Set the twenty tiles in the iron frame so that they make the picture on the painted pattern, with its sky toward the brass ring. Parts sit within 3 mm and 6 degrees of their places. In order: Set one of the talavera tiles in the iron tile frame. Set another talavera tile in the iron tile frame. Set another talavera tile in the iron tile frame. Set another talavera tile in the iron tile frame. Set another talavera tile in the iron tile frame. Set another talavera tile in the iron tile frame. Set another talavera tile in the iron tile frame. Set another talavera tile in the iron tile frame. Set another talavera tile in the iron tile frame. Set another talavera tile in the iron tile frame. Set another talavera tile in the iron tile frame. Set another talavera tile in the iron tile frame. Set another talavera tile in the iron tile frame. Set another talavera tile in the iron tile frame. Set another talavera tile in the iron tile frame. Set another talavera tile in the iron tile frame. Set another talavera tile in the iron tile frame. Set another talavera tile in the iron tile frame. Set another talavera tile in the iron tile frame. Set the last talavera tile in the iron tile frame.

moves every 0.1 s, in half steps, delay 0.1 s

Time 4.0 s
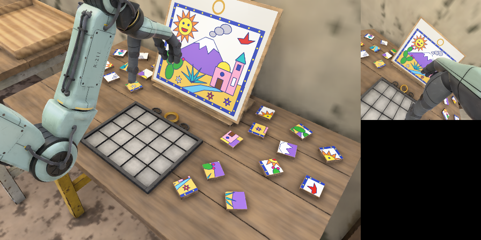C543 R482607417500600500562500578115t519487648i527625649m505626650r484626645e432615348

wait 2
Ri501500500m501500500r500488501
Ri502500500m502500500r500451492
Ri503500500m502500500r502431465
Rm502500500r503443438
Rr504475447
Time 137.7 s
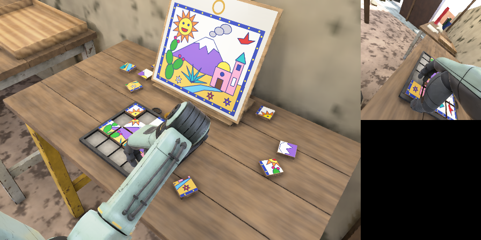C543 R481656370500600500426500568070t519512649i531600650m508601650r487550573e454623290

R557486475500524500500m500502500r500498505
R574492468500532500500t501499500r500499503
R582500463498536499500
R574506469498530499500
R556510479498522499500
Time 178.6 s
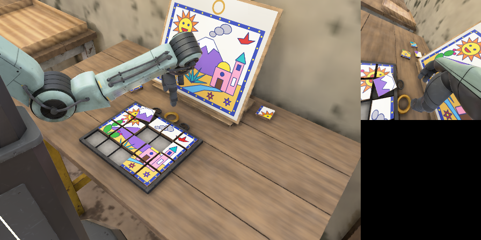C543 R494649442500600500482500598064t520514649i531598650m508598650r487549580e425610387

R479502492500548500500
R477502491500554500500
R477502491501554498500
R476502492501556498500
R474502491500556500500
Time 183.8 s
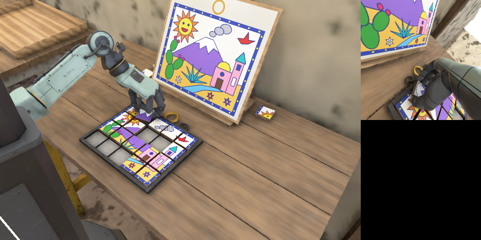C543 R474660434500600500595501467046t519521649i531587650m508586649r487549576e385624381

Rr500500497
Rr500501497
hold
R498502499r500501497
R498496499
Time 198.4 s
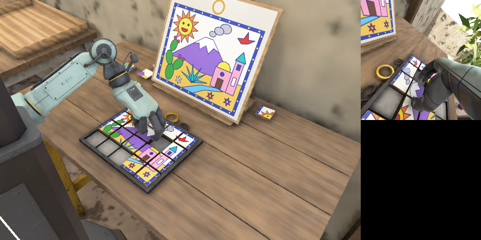C543 R476658410500600500576500435060t519516648i531596650m509596650r487549579e383624377

R492480521500488500500
R488484538500478500500
R482490556499468502500
R477494572499460502500
R474498585500452500500
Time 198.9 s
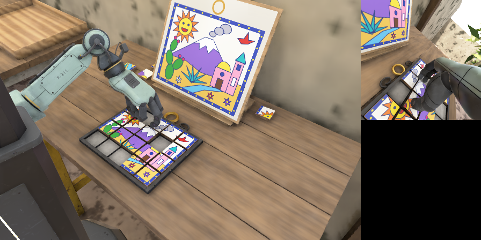C543 R473654421500600499588500452060t519517648i531596650m509596650r487549579e383624378

R473500589503450500500
R472500591503450500500
R472500591502448501500
R472500591502448501500
R473500589502450501500
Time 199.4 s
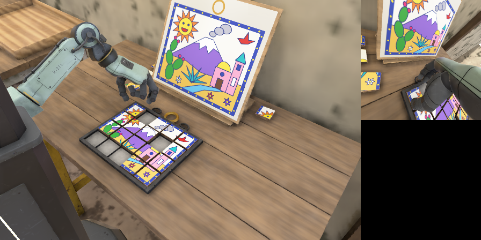C543 R465654446500600499600500499060t519517648i531596650m509596650r487549579e382624380

R473500589502450501500
R472500591503448500500
R474502587504450501500
R480506572503460502500
R489508553502470501500
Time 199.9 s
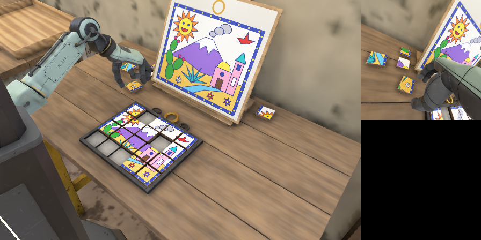C543 R458654470500600499590500545060t519517648i531596650m509596650r487549579e384623385

R498510533503480500500
R504512515503490500500
R508514503
R508512499
R506506499
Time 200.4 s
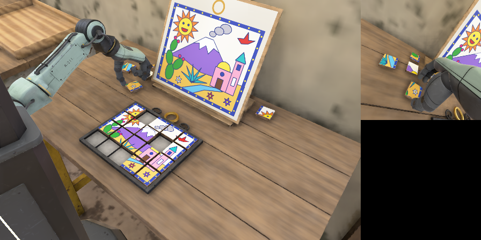C543 R458658476501600500583500556060t519517648i531596650m509596650r487549579e386623388

hold
hold
hold
R497516500
R496530502
R497532500
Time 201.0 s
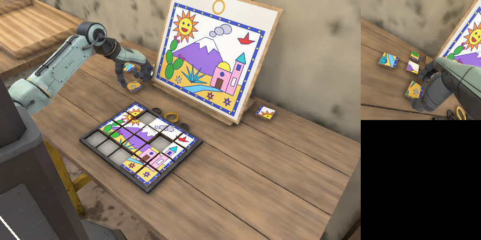C543 R458660476500600500583500555060t519517648i531596650m509596650r487549579e386623388

R498524499
R498514499
hold
hold
Rt500503500i500497500m500496500
Rt500507500i500493500m500493500
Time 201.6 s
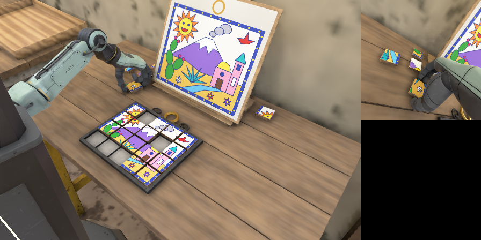C543 R458664476500600500583499555060t519517648i531596650m509596650r487549579e386623387

Rt500510500i500490500m500490500
Rt500502500i500499500m500499500
R502504501500500500500t501507500i500499500m500499500r500500499
Rt501512499i499497500m499497499r500500496
Rt501514498i499495499m499495498
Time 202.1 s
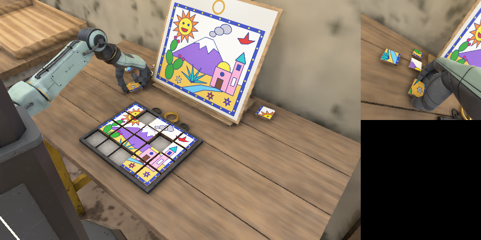C543 R458664476500600500583500556051t519520649i531589650m509590650r487549579e386623387

Rt501514498i499493499m500493499r500500496
Rm500493499r500500497
Ri500493499r500500497
Rr500501497
R501496498
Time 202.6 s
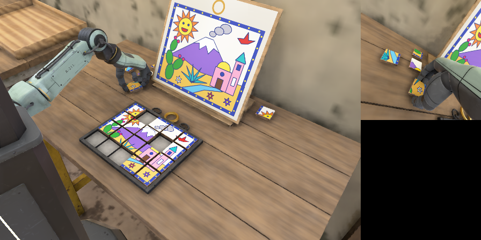C543 R458664476500600500583500556047t519522649i530588650m508588650r487549573e386623387

R501482498r500501497
R500466493500504500500
R496458482500508500500r500501497
R494462464500516500500
R493470445500528500500
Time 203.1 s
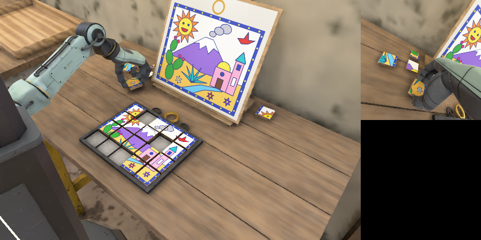C543 R457658474500600500585500553047t519522649i531588650m508589650r487550569e386623387

R489480426500538500500
R485492408497544500500
R483500397497550500500
R484500395499552502500
R484500395499552502500
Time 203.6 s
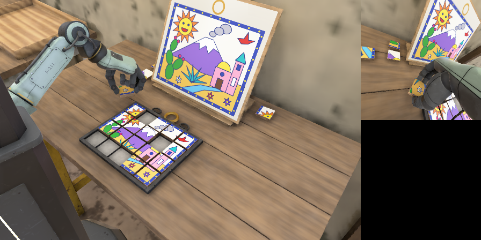C543 R454654453500600501598500519047t519522649i531588650m508589650r487551568e378625376

R484502395497552500500
R484502395497552500500
R485502398497552500500
R484502395497552500500
R484502395497552500500
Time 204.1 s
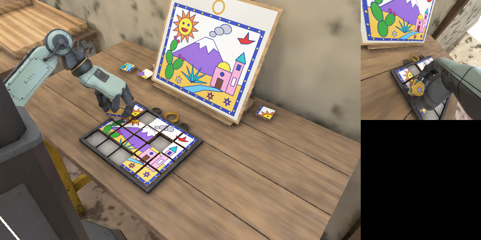C543 R450654424500600501595500470047t519522649i531588650m508588650r487551568e369625365

R487504405497546500500
R490508421497536500500
R492510443497526500500
R497514466497514500500
R500516480497506500500t500513498m500494498r500501500
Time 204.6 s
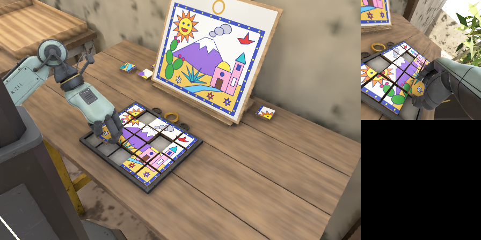C543 R447655401500600501578500437047t519522649i531588650m508588650r487551568e362624358

R501514488
R502508494
hold
hold
R501512498t500510499i500495500m500495499
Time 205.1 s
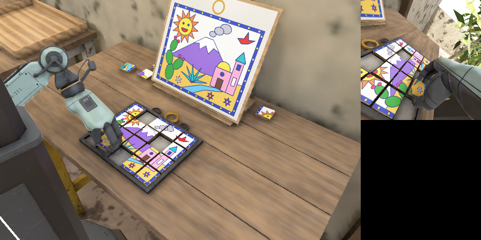C543 R447658398500600500576500435047t519522649i531588650m508589650r487552568e360624357

R501524498t500503500i500498500m500498500
R501520498t500499500i500501500m500501500
R500510500
R500504500i500501500m500501500
Rt500499500i500501500m500501500
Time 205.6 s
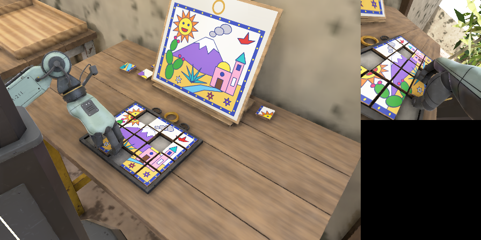C543 R447662398500600500576500435050t519520649i531589650m509590650r487552568e360623357

Rt500497500i500503500m500503500
Rt500494500i500506500m500506500r500499503
Rt501497500r500499506
Rr500499506
Rr500499506
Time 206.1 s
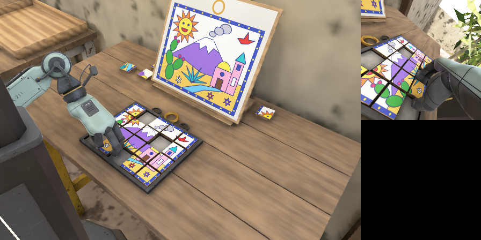C543 R447662398500600500576500435060t519516649i531595650m509595650r487551571e360623357

Rr500498505
R500498500t500501500r500498505
R500486500
R500474503
R501470513
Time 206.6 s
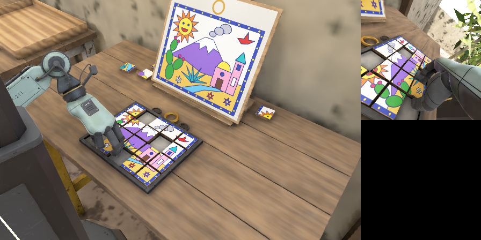C543 R447661398500600500576500435060t519516649i531596650m509596650r487548579e360624357

R502472528
R505478548499498502500
R506484566499494502500
R509492587499494502500
R508498602502494501500
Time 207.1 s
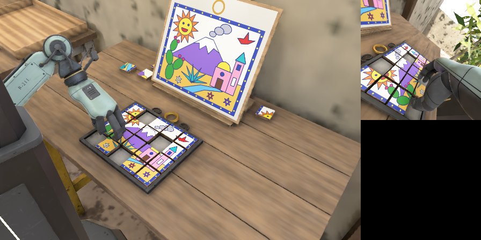C543 R448654408500600500577499437060t519517649i531596650m509596650r487548580e368625363

R509500607502492501500
R509500607502492501500
R509500607502492501500
R507500606502492501500
R510500606502492501500
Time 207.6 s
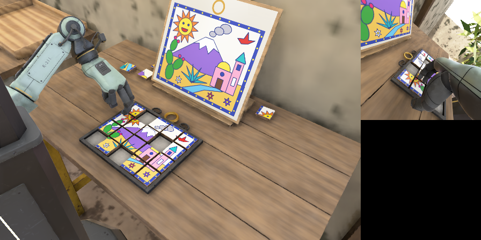C543 R450654437500600499581500442060t519517649i531596650m509596650r487548580e381624382

R510500606503492500500
R509498607503492500500
R509498607502492501500
R510500606503492500500
R508500605503492500500
